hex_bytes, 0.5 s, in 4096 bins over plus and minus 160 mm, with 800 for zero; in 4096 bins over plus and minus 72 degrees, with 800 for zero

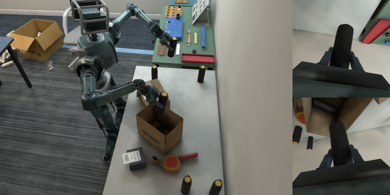R 58 1125 990, 67 74 -6, 9 0 100, 51. L 164 1127 1578, 64 74 -18, 26 0 96, 51. Base. Camera 1496, -3 73 68, 100 4 0

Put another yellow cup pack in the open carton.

8008008008008008008E58008008008008008008E482B3B87EE
